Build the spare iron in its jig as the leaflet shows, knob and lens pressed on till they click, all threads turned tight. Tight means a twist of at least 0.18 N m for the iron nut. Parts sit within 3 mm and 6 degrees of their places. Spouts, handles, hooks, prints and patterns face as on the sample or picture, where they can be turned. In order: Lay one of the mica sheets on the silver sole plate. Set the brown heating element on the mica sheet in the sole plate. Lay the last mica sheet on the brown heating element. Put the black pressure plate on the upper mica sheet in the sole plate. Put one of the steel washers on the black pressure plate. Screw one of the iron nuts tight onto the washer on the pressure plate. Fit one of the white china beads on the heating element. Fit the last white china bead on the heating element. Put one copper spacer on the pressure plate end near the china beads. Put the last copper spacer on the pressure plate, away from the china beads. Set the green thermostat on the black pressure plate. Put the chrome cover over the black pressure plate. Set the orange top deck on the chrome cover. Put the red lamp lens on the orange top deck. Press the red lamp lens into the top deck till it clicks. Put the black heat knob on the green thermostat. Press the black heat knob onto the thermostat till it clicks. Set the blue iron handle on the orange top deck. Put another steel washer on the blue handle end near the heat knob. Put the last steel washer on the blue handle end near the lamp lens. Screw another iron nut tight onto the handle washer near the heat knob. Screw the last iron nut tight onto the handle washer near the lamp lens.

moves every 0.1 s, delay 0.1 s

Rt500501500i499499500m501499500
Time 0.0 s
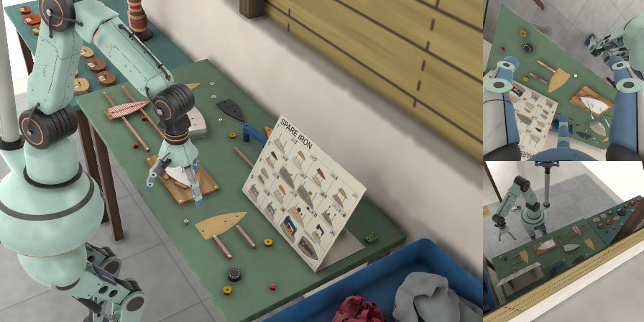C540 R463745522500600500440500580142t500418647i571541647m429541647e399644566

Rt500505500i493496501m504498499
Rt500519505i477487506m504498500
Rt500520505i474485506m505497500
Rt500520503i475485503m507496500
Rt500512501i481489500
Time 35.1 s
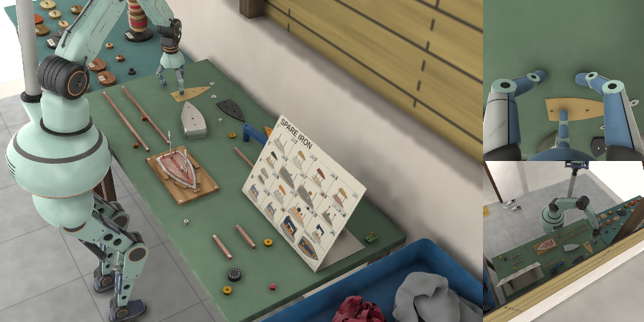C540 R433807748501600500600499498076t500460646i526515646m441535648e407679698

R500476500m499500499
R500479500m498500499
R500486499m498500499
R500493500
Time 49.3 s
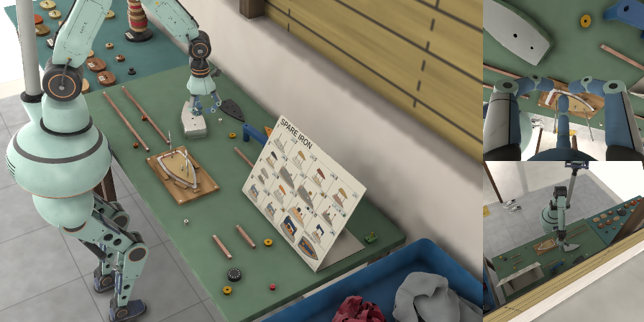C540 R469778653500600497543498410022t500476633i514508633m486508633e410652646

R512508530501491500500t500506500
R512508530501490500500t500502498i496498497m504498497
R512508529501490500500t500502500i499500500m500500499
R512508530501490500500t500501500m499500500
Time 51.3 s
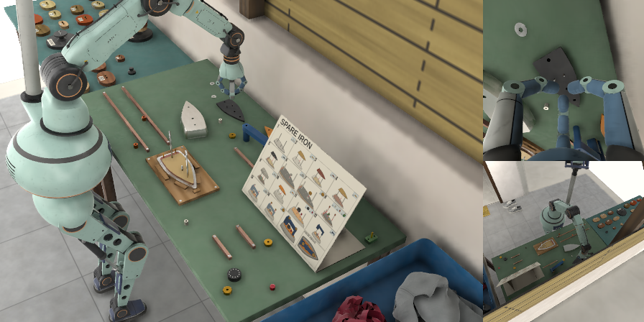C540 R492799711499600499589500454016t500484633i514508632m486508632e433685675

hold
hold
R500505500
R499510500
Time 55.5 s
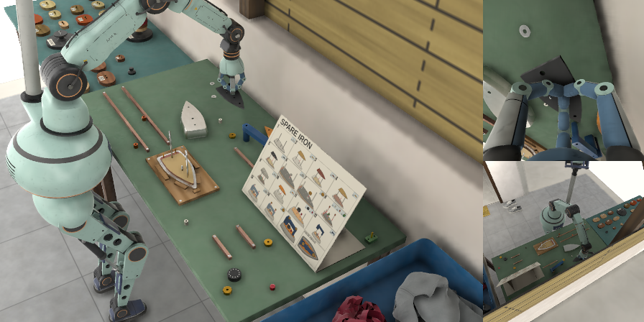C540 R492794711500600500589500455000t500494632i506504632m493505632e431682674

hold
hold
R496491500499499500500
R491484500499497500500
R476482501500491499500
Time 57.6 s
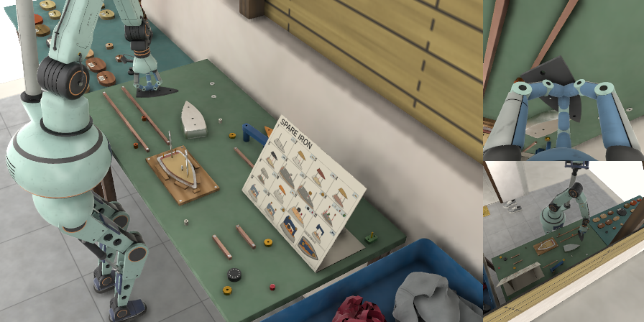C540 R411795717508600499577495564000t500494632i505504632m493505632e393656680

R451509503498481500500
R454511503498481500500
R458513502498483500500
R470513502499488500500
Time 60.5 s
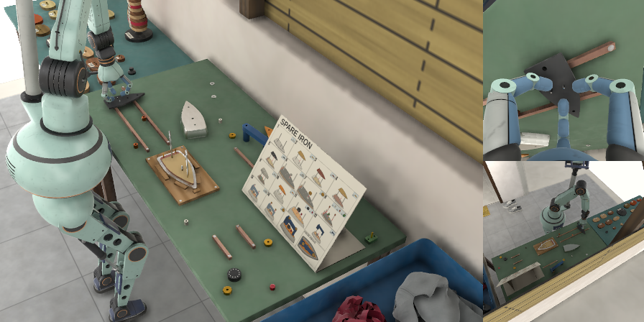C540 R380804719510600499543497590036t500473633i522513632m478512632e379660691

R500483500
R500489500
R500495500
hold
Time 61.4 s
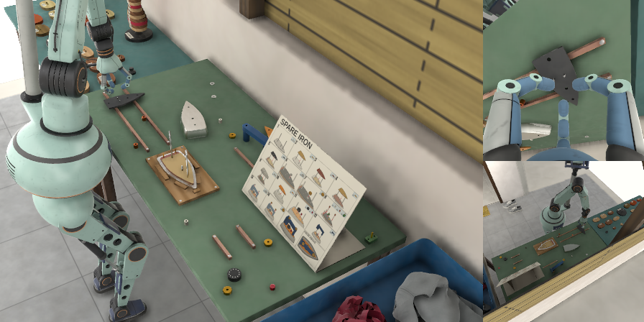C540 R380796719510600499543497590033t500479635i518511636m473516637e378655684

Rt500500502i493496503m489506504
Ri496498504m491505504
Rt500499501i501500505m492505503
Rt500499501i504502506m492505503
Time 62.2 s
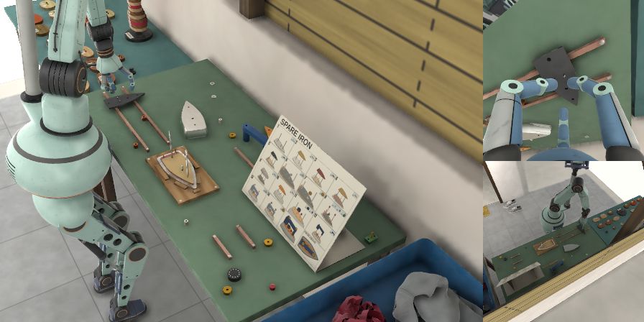C540 R380796719510600499543497590049t500480639i514508646m448531646e378655684

R500500500500501500500m492505500
R500497501501505500500m495503500
R501494502501511501500
R501495504501519502500
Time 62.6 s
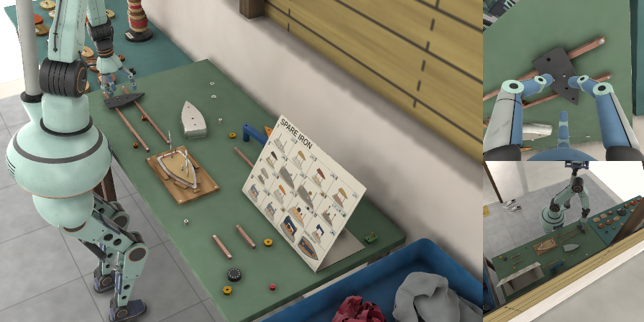C540 R380796719510600499546496589062t500472646i515509647m438536647e378654684

R502497505502526502500
R502499506502529502500
R502500506502529502500
R501502505502530502500
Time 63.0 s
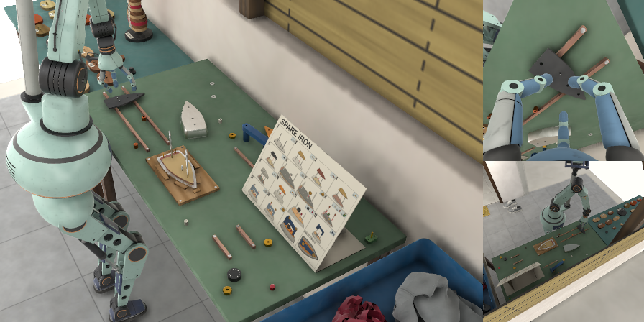C540 R381794721506600499578496563063t500472646i515509647m437536647e380654683

R501502505501529502500
R502502506501529502500
R502502506501528502500
R501502504501523502500
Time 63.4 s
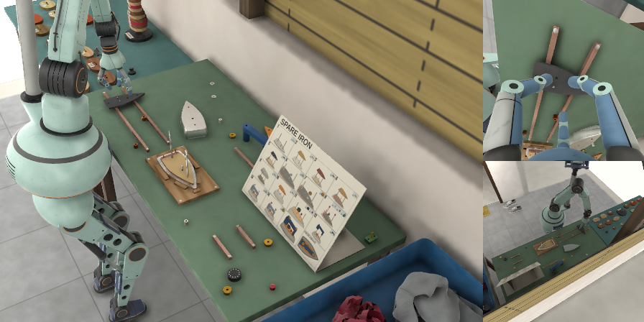C540 R381795723503600499596498528063t500472646i515509647m437536647e381655685

R500502503500517501500
R500501502500509500500
hold
hold
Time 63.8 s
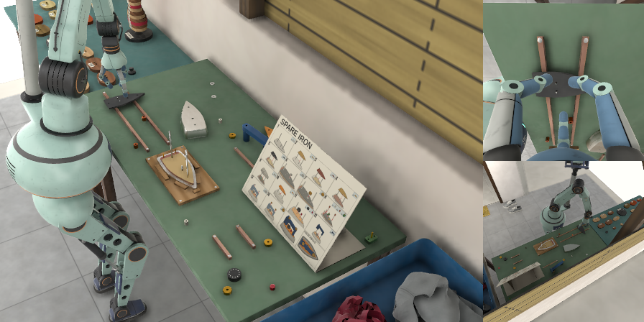C540 R382796725501600499600499501063t500472646i515509647m437536647e381656686

R500505500
R500510501
R500514501
R499516501
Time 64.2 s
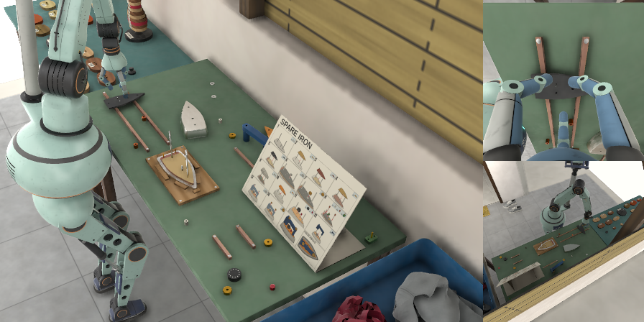C540 R382798725501600499600499502063t500472646i515509647m437536647e382657687

R499516500
R500514500
R500511500
R500509500
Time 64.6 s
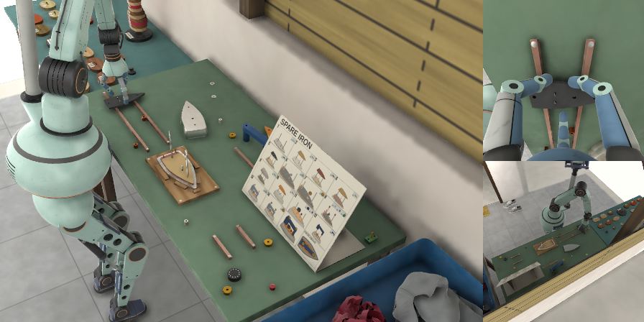C540 R381805725501600499600499502063t500472646i515509647m437536647e383662693

hold
R500501500
hold
hold
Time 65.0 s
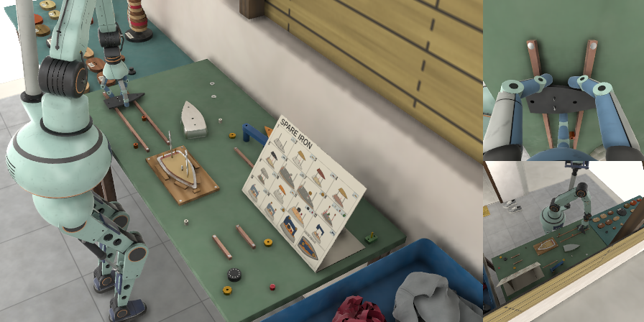C540 R381807725501600499600499502063t500472646i515509647m437536647e383663695

Rm515491501
Rm521488502
Rm525486502
Rt500501500i499501499m525486500
Rt500503500i496503499m524485499
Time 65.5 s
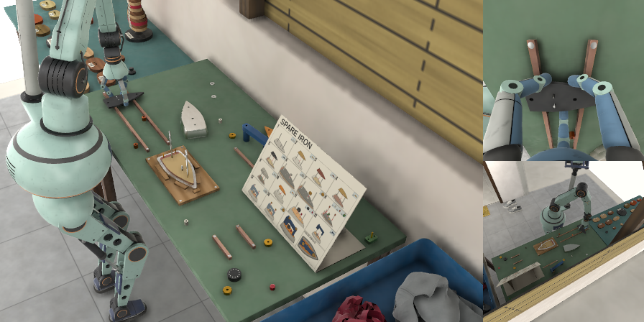C540 R381807725501600499600499502058t500470647i517507647m446532648e383663695

Rt500506499i493505498m523485499
Rt500508499i490508498
Rt500511498i487510497
Rt500512497i485511497
hold
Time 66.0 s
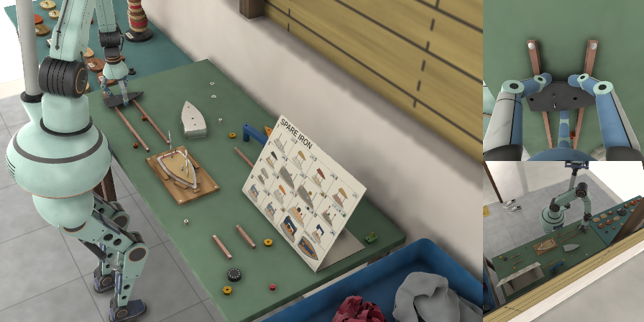C540 R381807725501600499600499502058t500471647i517508647m447533648e383663695

hold
hold
hold
R500496500
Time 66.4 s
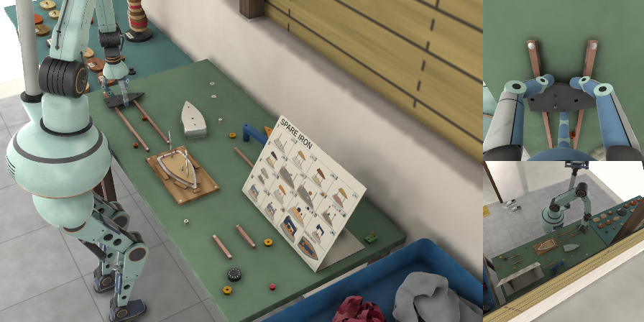C540 R381807725501600499600499502058t500474647i515512647m444534647e383663695

R500491500
R500485500
R500482500
R500483500
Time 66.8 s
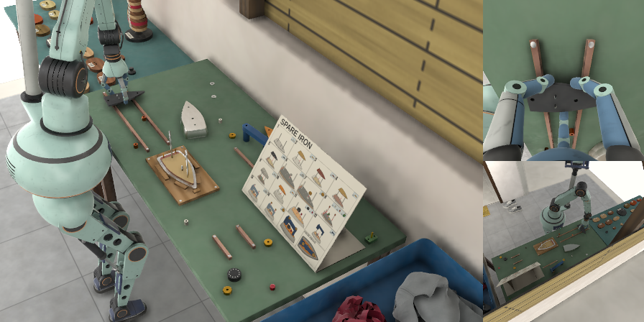C540 R381804725501600499600499502058t500474647i515513648m444534647e382661692

R500486500
R500492500
hold
hold
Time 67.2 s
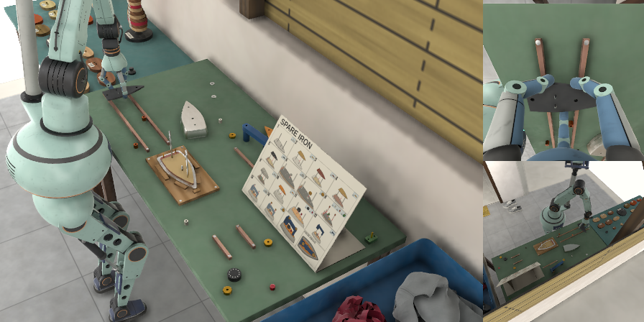C540 R381798725501600499600499502058t500474647i515513648m444534647e382657688

R503493498500502500500
R508485494500504500500
R518479486500507500500
R528477477499511500500
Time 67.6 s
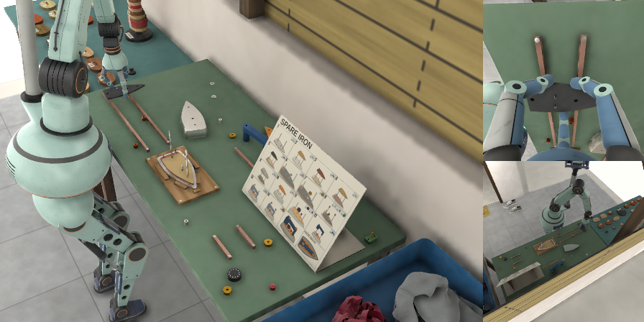C540 R383795724501600499600499499058t500474647i515513648m444534647e382655685

R534478472499514500500
R537479471499516499500
R538481470499516499500
R538483470499516499500
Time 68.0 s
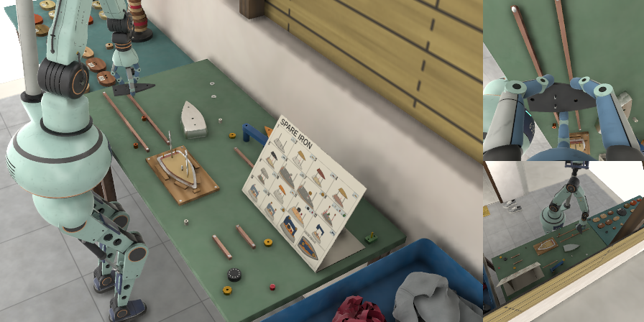C540 R397786713500600499598500479058t500475647i515513648m444534647e386649670

R538484468499516499500
R538484467499516499500
R538485466499517499500
R536486465499517500500
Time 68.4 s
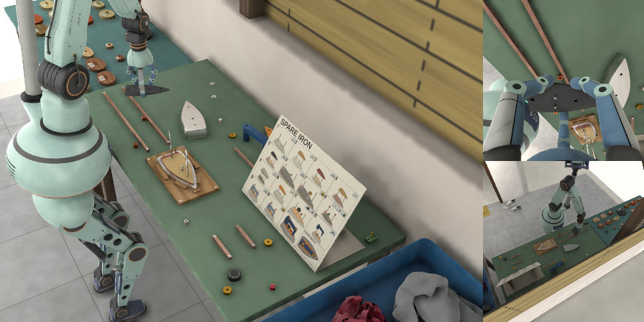C540 R413779699500600499590499456058t500475647i515513648m444534647e387645658

R534487463499517500500
R533489461499517499500
R530490459499516499500
R529491457499517499500
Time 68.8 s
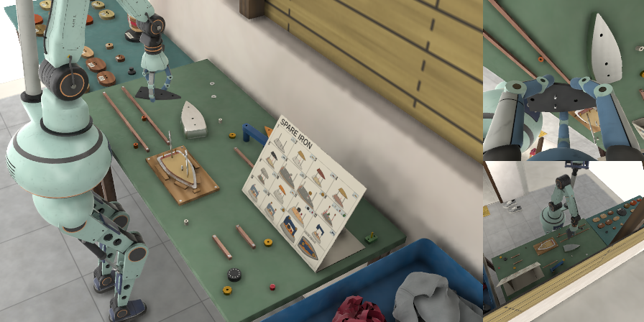C540 R428774683500600499576500435058t500475647i515513648m444533647e387643650

R527492455499517499500
R525494454498517499500
R522496454498517500500
R520497452499517500500
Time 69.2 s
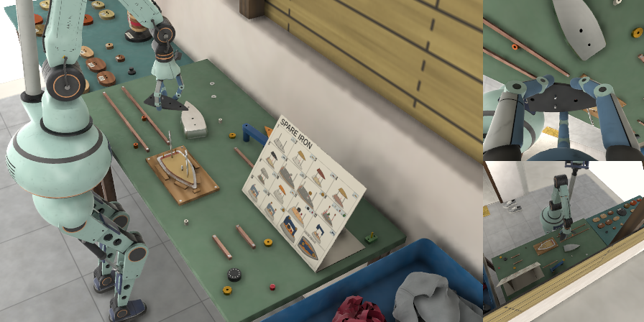C540 R439771664500600499557500418058t500475647i515513648m444533647e387642645

R518498450499516500500
R517499450498516499500
R516500450498516499500
R516500451498516500500
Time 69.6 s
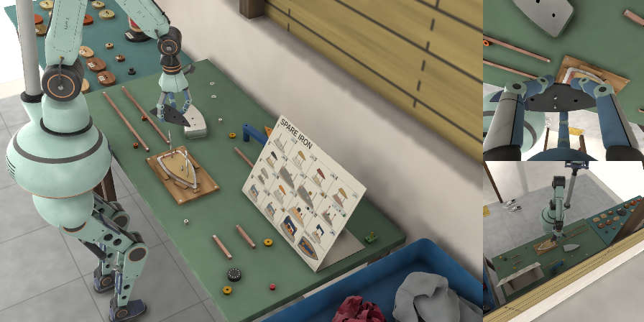C540 R447770642500600499535500406058t500475647i515513648m444533647e390643642

R516499452498516500500
R515500455499515500500
R510502468499510500500
R506504480499506500500
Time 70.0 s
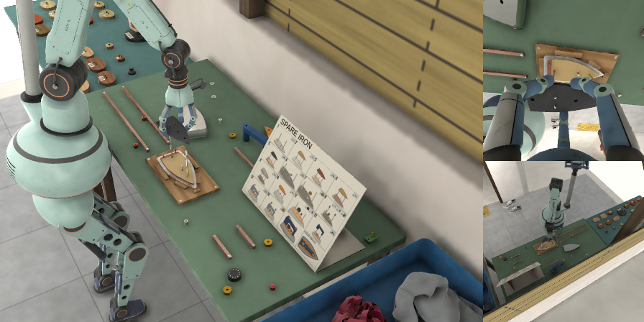C540 R454771620500600499509499400058t500475647i515513648m444533647e398645636

R503502491
R501500498499501500500
hold
R500499500
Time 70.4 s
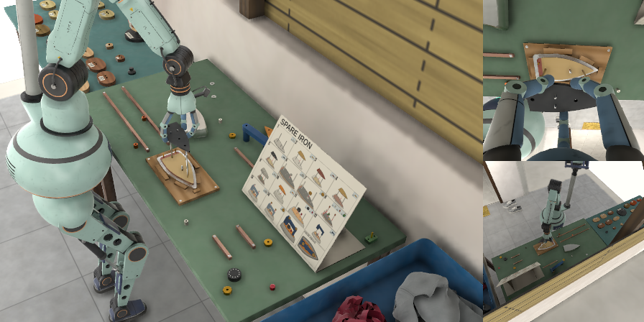C540 R455772617500600499506499400058t500475647i515513648m444533647e399646635

R500500500499500501500
R501503500
R501506501499500501500
R501506501
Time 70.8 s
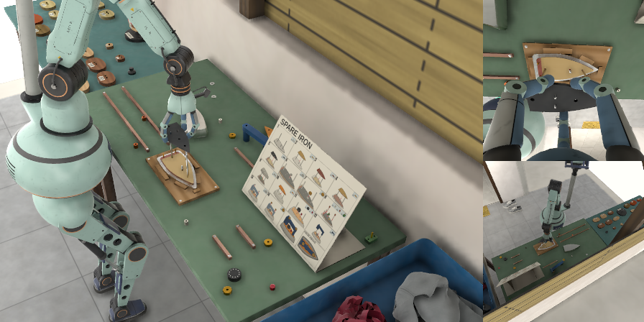C540 R455773617499600498506498400058t500475647i515513648m444533647e400646635

R500504501
R500503500
R500503500
hold
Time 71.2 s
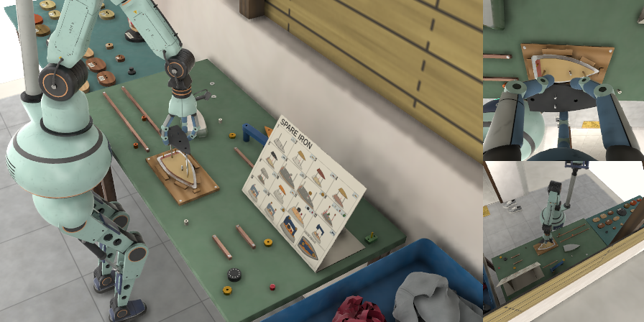C540 R456775617499600497506498400058t500475647i515513648m444533647e402647635

hold
hold
R500503500
R500509500
R500517500
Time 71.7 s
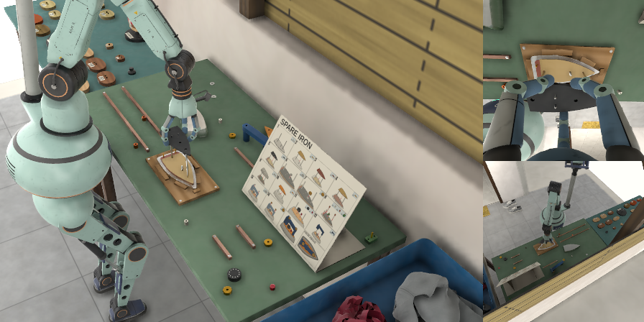C540 R456776617499600497506498400058t500475647i515513648m444534647e403647634

R500523500
R500526500
R499528500
R499528500
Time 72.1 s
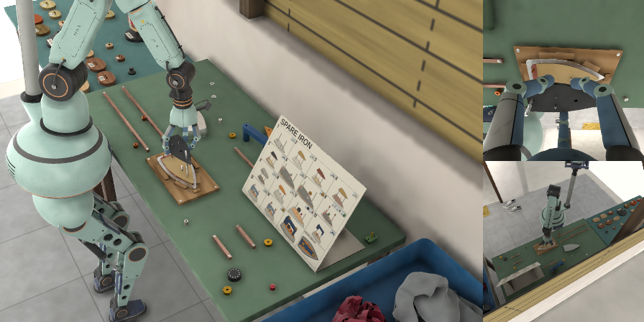C540 R456786617499600498506498400058t500475647i515513648m444534647e411651633

R500526500
R500521500
R500515500
R500510500
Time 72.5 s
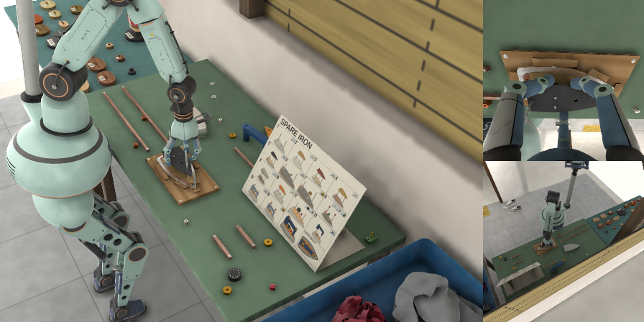C540 R456798617499600498506498400058t500475647i515513648m444533647e420658631

R500507500
hold
hold
hold
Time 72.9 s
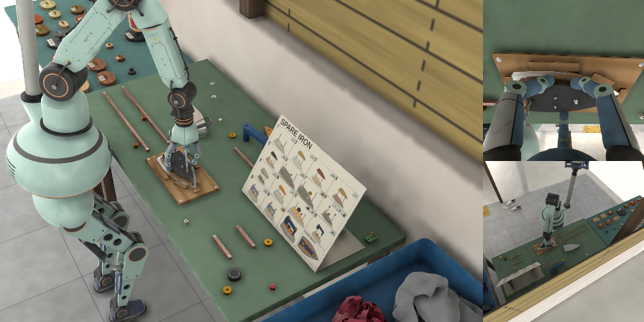C540 R456801617499600498506498400058t500475647i515513648m444534647e423660631

R500500500t500498500i500498499m513492501
Rt500501500i500499500m500500501
Rt500498500i502502500m498501500
Rt500497500i503504501m497502500
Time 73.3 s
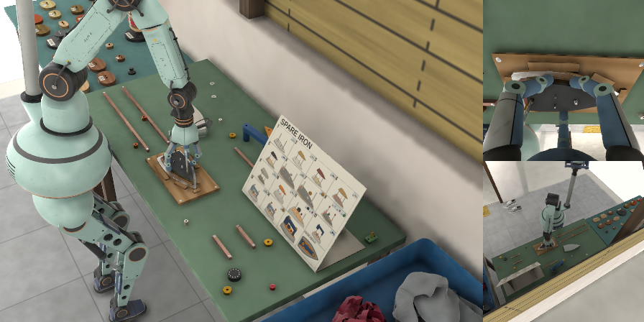C540 R456802617499600498506498400060t500473647i516511648m442534648e423660631

Rt500479502i520512503m491505499
Rt500464503i538520503m488506500
Rt500454501i543522502m490505499
Rt500465498i537518497
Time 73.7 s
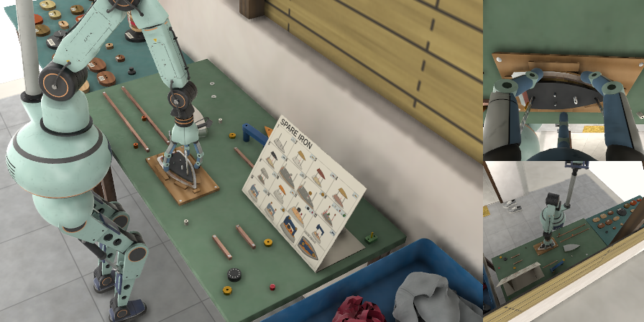C540 R456801617499600497506497400103t500447650i540526652m432540647e423660631

Ri522511495
Rt500492498i511505496
Rt500496499m499500500
Rt500498499i503501499
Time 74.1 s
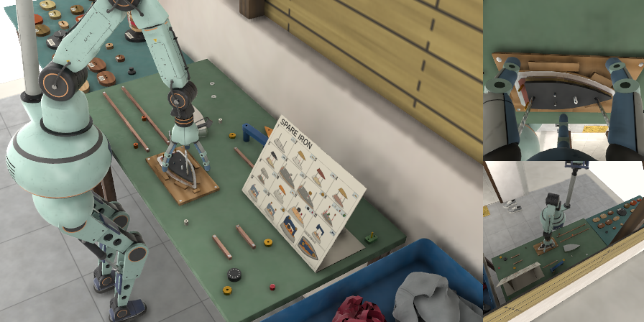C540 R456801617499600497506497400142t500419648i569540648m430541647e423660631

R500499501t500509500i494496499m508495500
R501495501t500512499i491495499m510494500
R502488501t500511499i492495499m509495499
R501477501t500508499i492495499m509495499
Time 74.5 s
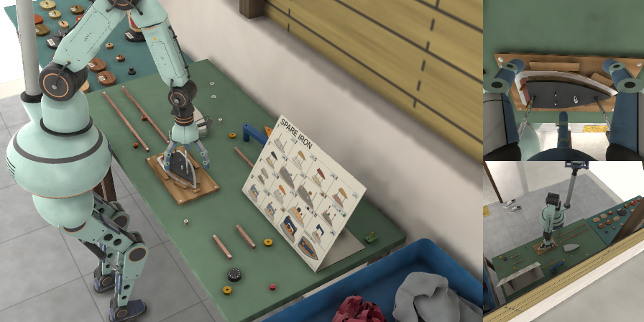C540 R456800617499600497506497400128t500428647i562536647m438536647e422659631

R500466500t500506500i491495500m510495500
R500456500t500505500i491495500m511494500
R501451503501499500500t500505500i490494500m511494500
R501452511t500507500i491494500m510494500
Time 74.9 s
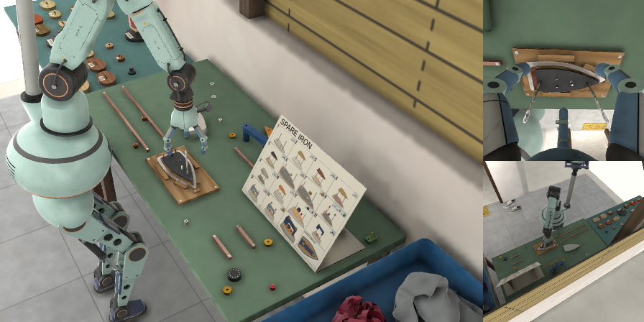C540 R457781618499600498506498400104t500437647i551530647m450529647e407649634

R502460523500497501500t500507500i490494500m510494500
R504474537500495501500t500508500i490494500m510494498
R506489546500495500500t500508500i490494496m510494494
R506500551501494500500t500509500i490494492m510494490
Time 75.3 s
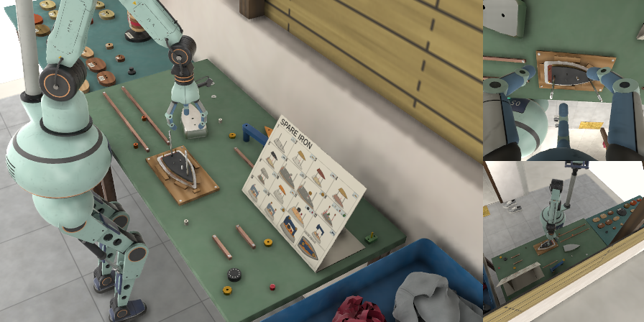C540 R458769630499600498511498401083t500445647i541524647m461523646e398645638

R505507551501494501500t500509500i490494488m511493488
R505512550501494500500t500511495i490494489m510494491
R505515550501494500500t500512492i490495493m510495495
R506515550501494500500t500512489i491495497m503499499
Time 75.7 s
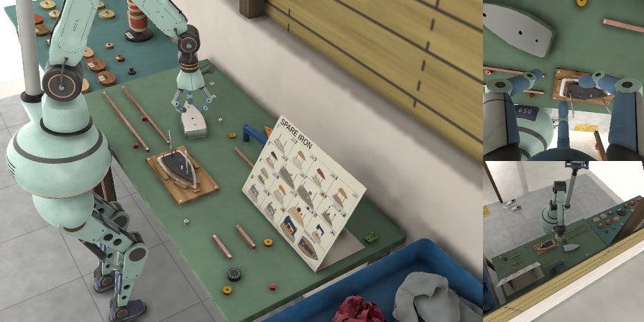C540 R460772651499600497520498402054t500457644i528516634m474515633e400647644

R506515550501494500500t500513490i497498499m504498500
R505515549502494500500t500510493i497498499
R505515549502494500500t500507497i498499500
R505515549501494500500t500505499
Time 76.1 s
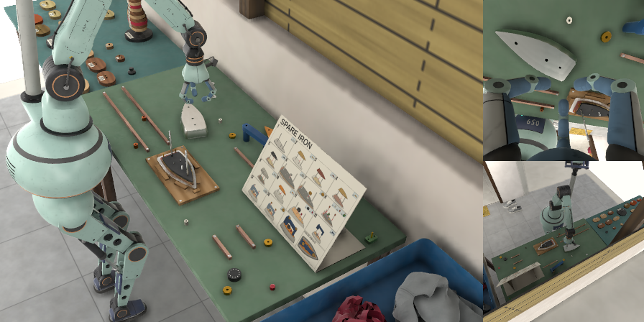C540 R462778673499600498529498404037t500472633i522513633m478513633e407651652

R505515550501494500500t500495503i496498499m504497498
R505515549501494499500t500493502i499500500m500499500
R506515549501494499500t500502499
R506514549501494500500
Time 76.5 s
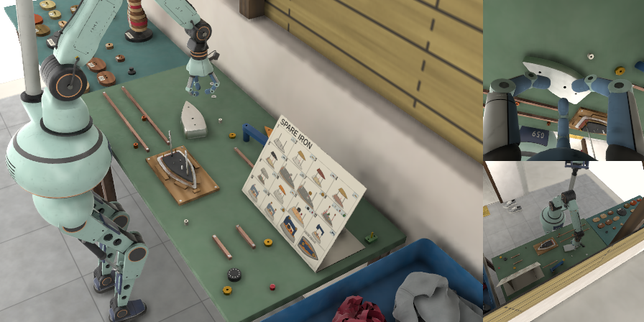C540 R465785695499600498538498407035t500469635i520511632m480511632e413658663

R505514550501494500500t500507498i501501500m499501500
R505514549501494500500
R505515550501494500500i501500500
R505514549501494499500
